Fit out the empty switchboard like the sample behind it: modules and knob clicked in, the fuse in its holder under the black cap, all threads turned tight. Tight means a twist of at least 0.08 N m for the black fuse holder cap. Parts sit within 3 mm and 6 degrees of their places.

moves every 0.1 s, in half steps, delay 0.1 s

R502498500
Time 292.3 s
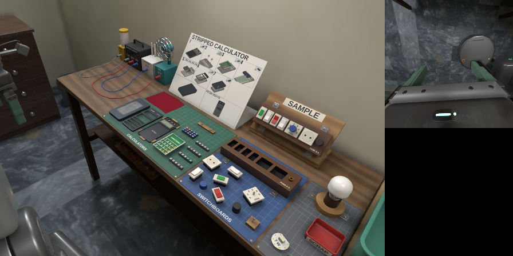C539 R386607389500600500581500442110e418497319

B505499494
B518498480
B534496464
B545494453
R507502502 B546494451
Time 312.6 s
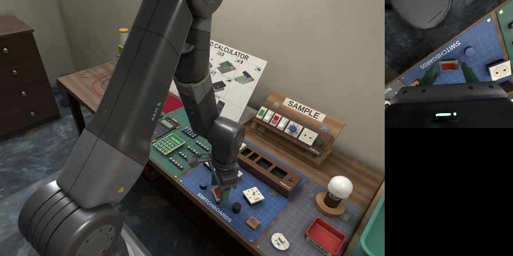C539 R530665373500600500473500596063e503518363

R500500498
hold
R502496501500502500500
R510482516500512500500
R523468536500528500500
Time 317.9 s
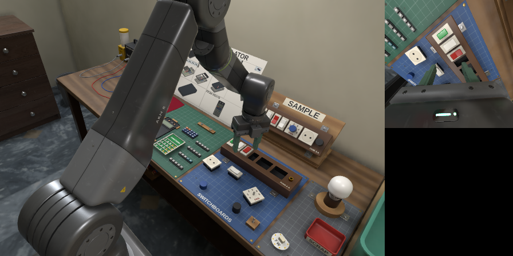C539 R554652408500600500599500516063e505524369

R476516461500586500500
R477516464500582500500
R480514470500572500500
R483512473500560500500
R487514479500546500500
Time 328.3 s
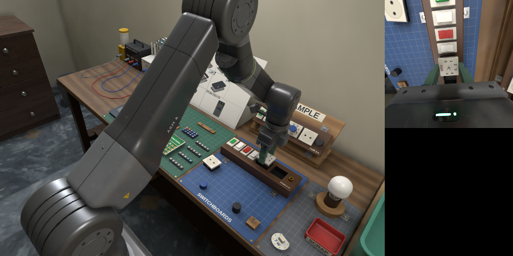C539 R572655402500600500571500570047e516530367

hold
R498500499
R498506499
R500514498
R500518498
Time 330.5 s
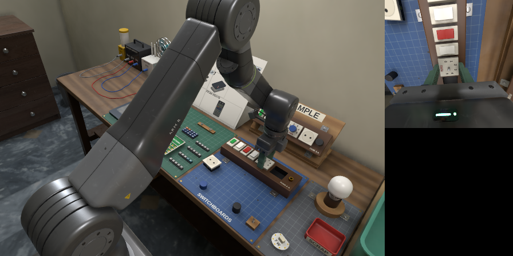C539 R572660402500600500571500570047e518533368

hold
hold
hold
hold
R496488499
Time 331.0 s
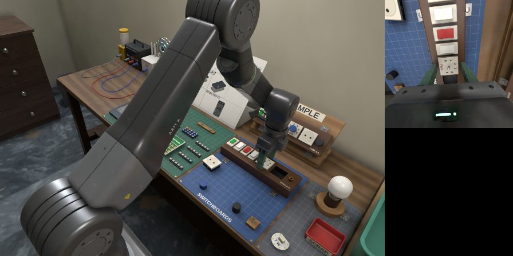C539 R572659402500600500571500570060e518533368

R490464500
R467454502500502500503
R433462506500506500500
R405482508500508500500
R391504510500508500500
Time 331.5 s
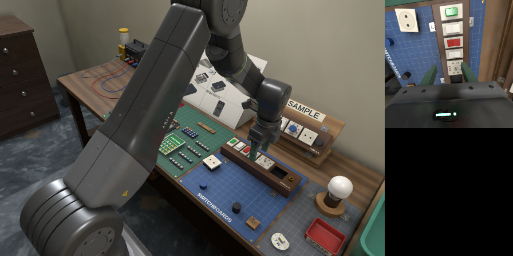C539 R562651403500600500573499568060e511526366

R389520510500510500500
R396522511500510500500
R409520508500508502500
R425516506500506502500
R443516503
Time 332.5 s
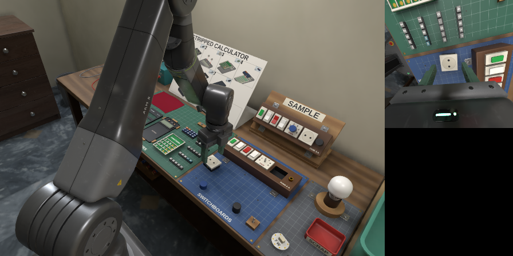C539 R527660407500600500579500561063e492522374

R500518500
R500534500
R500530500
R500516498500500500473
hold
R500500498
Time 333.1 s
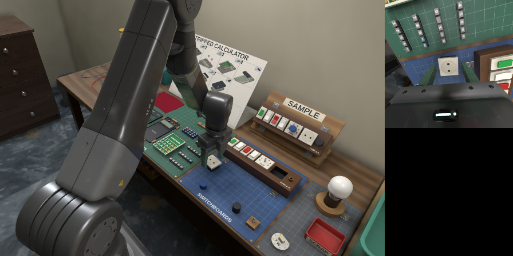C539 R527666407500600500579500561063e494526377

hold
hold
hold
R501496498
R513478495
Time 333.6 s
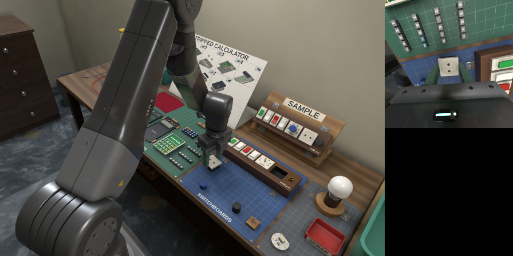C539 R527666407500600500579500561047e494526377

R533458490500498500500
R563452481500496500500
R592456472500494500500
R610460469500492500500
R615464466500492500500
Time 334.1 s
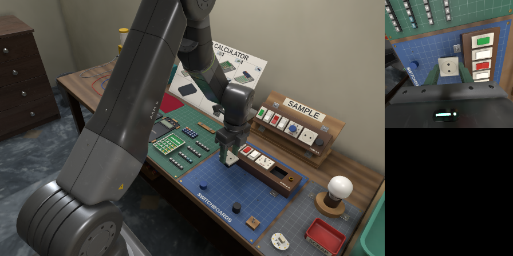C539 R544656403500600500577500564047e500522370

R615466466500492500500
R613468466500494500500
R606472470500494498500
R592480474500494498500
R566508482
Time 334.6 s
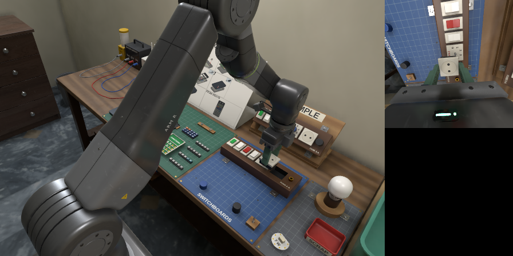C539 R574647394500600500573500569047e515524361

R538534489500498500500
R515538494
R504526499
R498512499
R496504499
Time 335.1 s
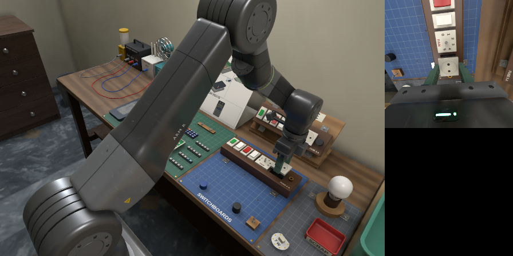C539 R582654392499600500572501570047e522531361

hold
hold
R498502500502498500500
R498506500
R498512499500498498500
R498516499
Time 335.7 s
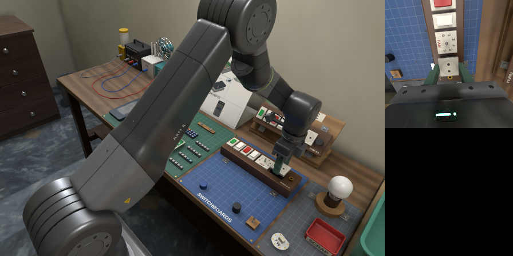C539 R581656392500600501571500570047e523532362

R498512500500500500500
hold
hold
hold
R498510499
R498522499
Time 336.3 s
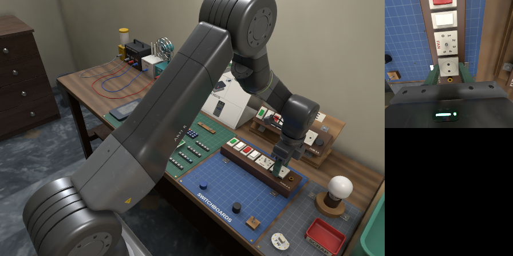C539 R581658392500600500571500571047e523533363

R498526499
R498530499
R498532499
R498528499
R498512499
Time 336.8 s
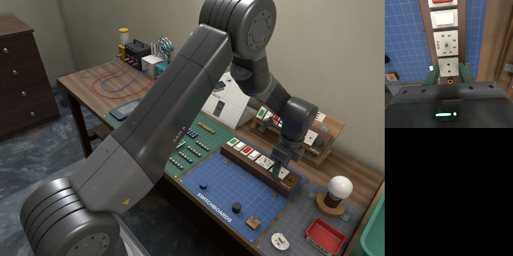C539 R581660392501600500571499571047e524535364

R498498499
R498494499
hold
hold
R498494499500500500513
hold
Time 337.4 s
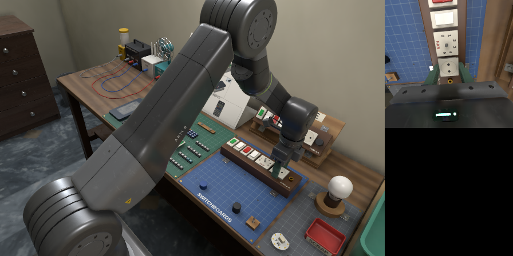C539 R581660392501600500571499571047e524534363

hold
hold
hold
hold
R498486500500500500478
R498460499
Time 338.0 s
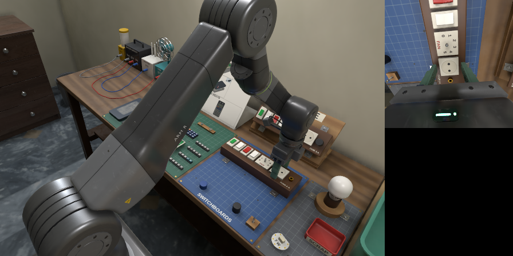C539 R581659392501600500571499571060e524533363

R472454494
R427474489
R393494485
R378506482
R376510481
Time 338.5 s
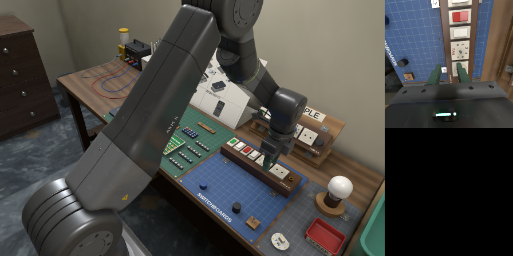C539 R568652390501600500571499571038e514524360

R376512481499502502500
R380512482
R387512482
R397510482
R414508486
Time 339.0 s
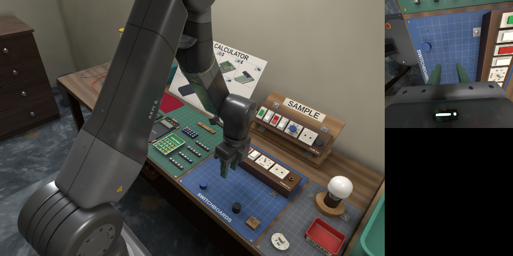C539 R535656386500600500571500570038e499515362

R436510489
R457516492
R476516495
R491508498
hold
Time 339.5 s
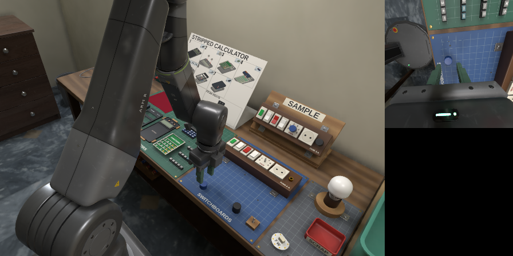C539 R520659384500600500571500570038e491515365

hold
R498516499500496500500
R498532499500494500500
R498538499
R500536498502498500500
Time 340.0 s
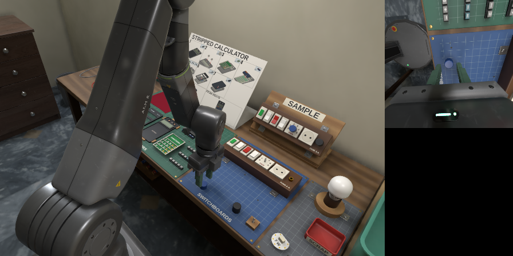C539 R519664384500600500570500572038e493517368

R500526500
R500514498500500500474
hold
R500500498
hold
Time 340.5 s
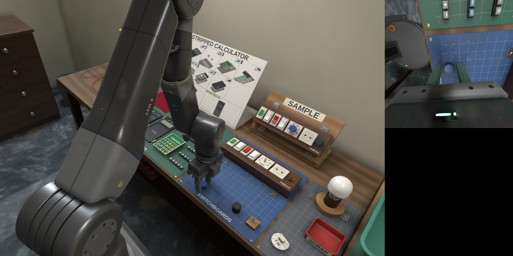C539 R519669384500600500569500572038e495522373

hold
hold
R502496500
R515484504
R533472510
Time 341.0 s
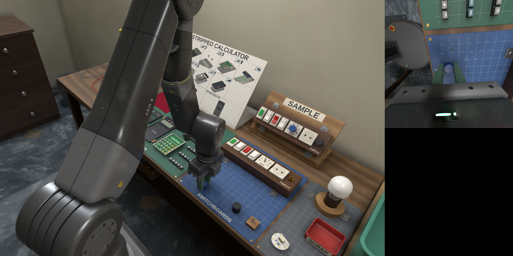C539 R520669384500600500569500572024e495522373

R558466519
R581466528500502500500
R597468534
R603470535
R603468535501502498500
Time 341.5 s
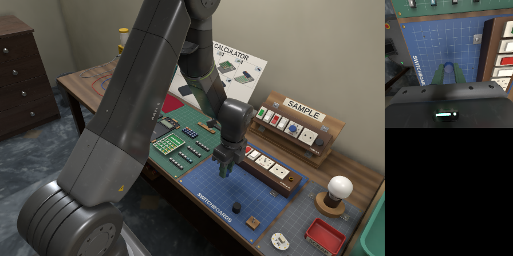C539 R540660391499600500570501572024e501520367

R599468534
R588472532
R579476528500502500500
R565482521
R551488516
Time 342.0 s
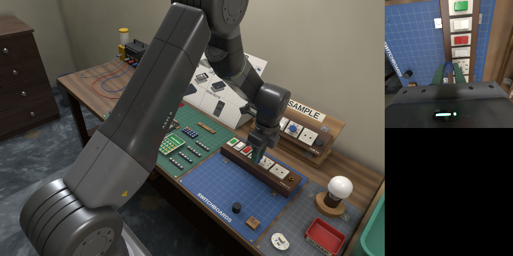C539 R565653400499600500571500570024e512525365

R534498512
R518504508
R507504502
R502502500
hold
